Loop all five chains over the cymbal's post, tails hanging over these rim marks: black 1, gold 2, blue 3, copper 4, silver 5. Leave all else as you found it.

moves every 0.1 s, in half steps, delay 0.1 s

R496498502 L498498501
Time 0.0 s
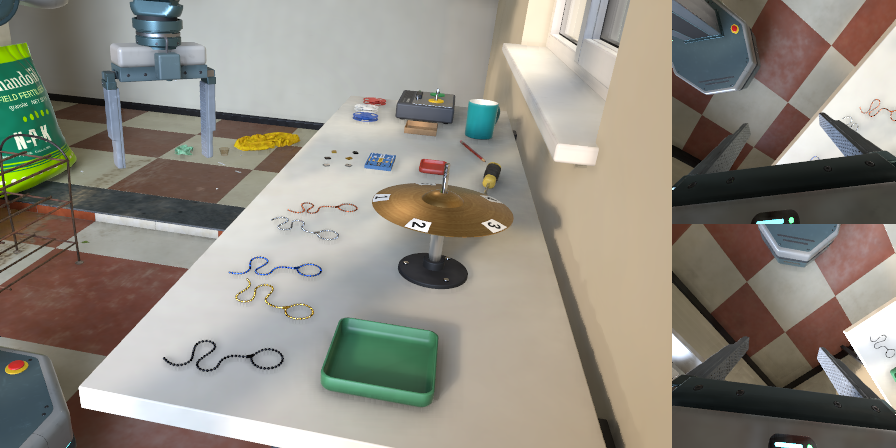C524 R389554337500600500584500555128e307509342 L434578472500600500584500555128e441484553

L511494495491502495500
L530490483478504486500
L547484473465506479500
L555482466462508476491
L562486450463508478500
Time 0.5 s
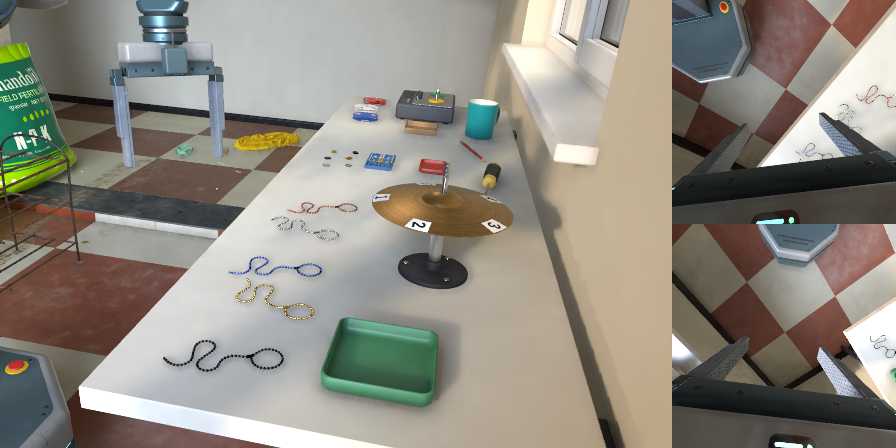C524 R389554337500600500584500555128e307509342 L440576469507599486585501553119e438484558

L572492429469510482486
R499500498 L565496428478508486500
R499500498 L544500445
L524500466498502496500
L512500474
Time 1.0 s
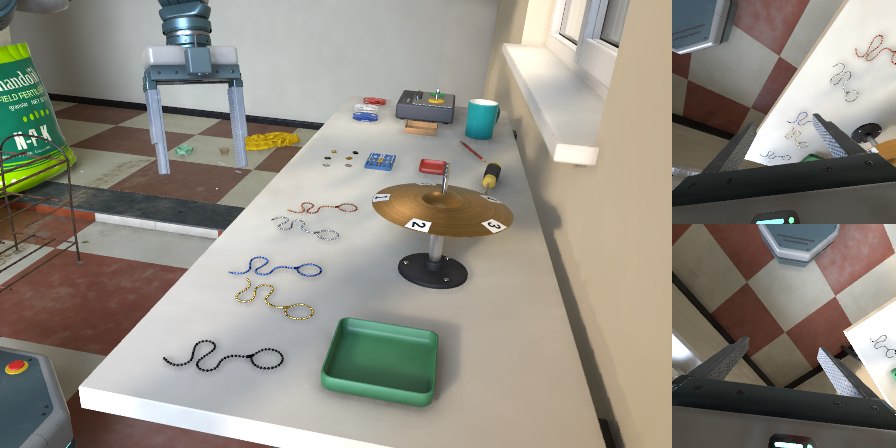C524 R390555337499600500583501555128e307509342 L453575456516593468588501548105e439491561

L509500478502502499500
L509502478503502501500
L512500479
L512502479
L512502479502502499500e535634472
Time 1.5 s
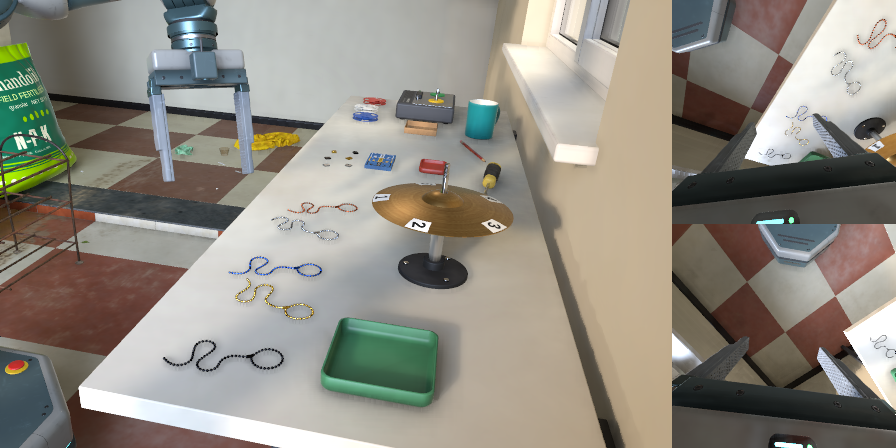C524 R389554337500600500584501555128e307509342 L456576451515594470589501547105e445502556

L509500478e532692456
L513502476503502501486e529712437
L518506473505500502500
L519508466508500503500
L519504457507502501500
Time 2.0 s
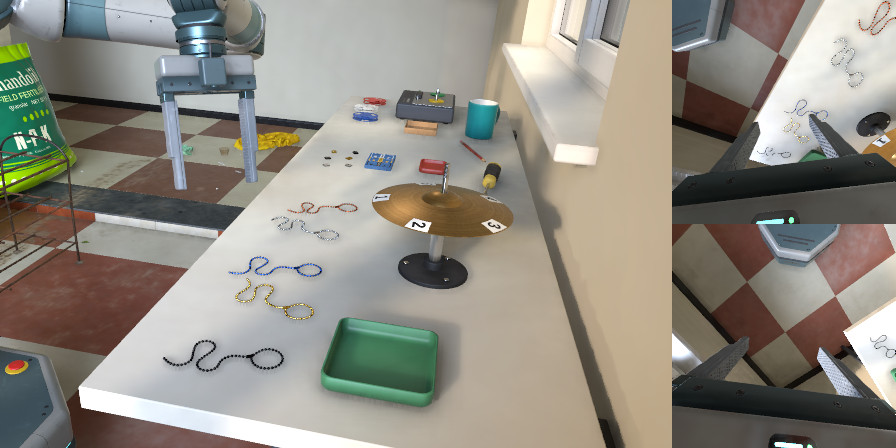C524 R389554337499600500583501555128e307509342 L459577445514595472589501546091e451535547

L520504455507502501500
R496498502 L525508447508504503486
L539512425511504504500
L550516402513506505486e522534353
L556516388516506506500e525500350
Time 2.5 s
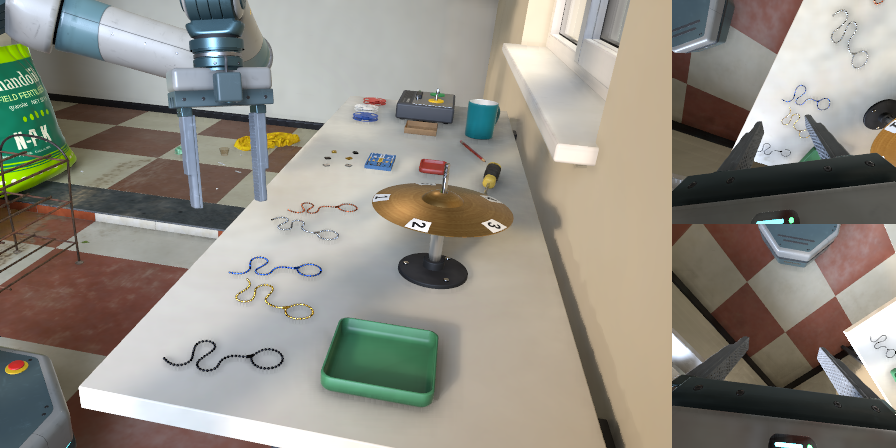C524 R389554337500600500584501555128e307509342 L466579432510597478590501543064e455551526

L559516384518506505485e523468360
L560514386516506506500e518450364
L561514388515506504486e510444361
L563516387515506504500e495460353
L561520388514506502489e482470344
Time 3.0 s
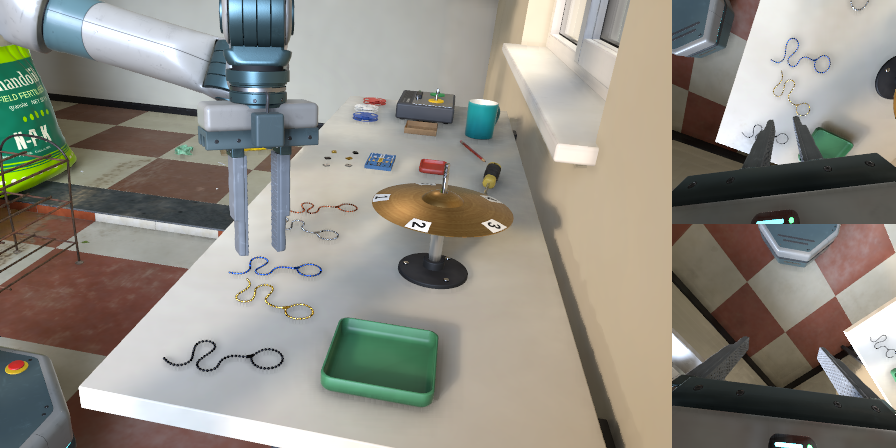C524 R389554337500600500584501555128e307509342 L480584407503600491592501538034e460545494

L556528392512506503500
L546540406510504502500
L527556433506502499500
L514562460
L505544482
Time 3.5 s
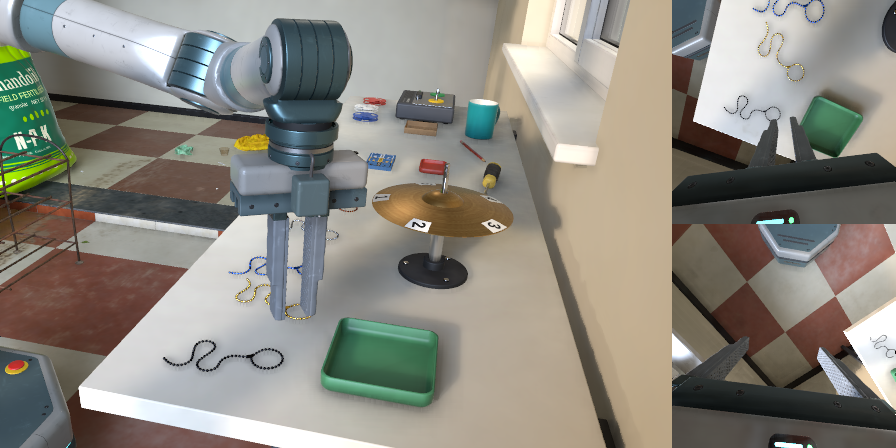C524 R389554337500600500583500555128e307509342 L490592386499600501594501535023e454540463

hold
hold
hold
hold
hold
hold
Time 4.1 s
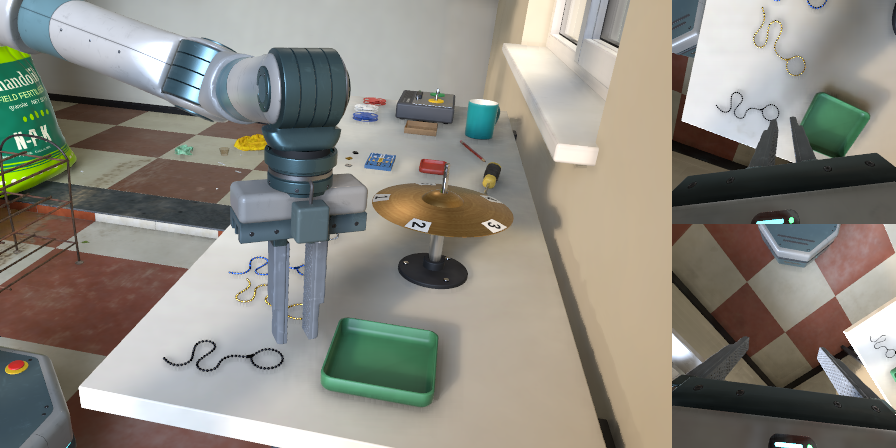C524 R389554337500600500584500555128e307509342 L490597385500600500594500535023e453542461

L495496503
hold
hold
hold
L485512510
L475528517
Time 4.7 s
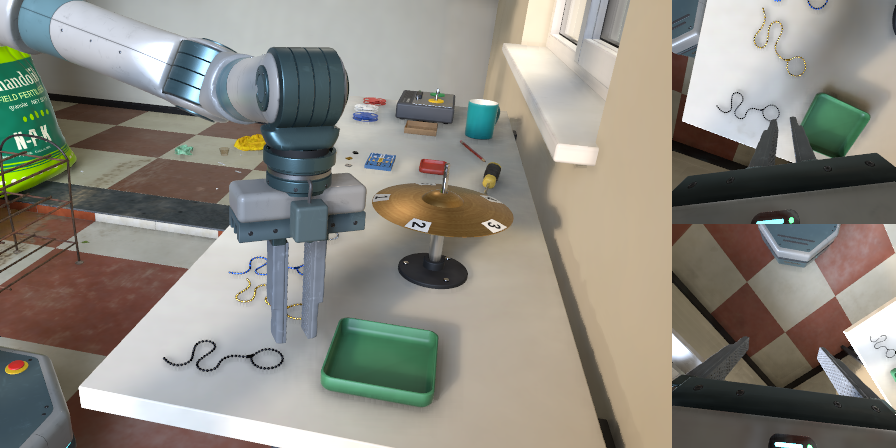C524 R389554337500600500584501555128e307509342 L490597385500600500594500535023e453542461

L475538517501498502500
L484536512
L491532504
L496528502
L497516499
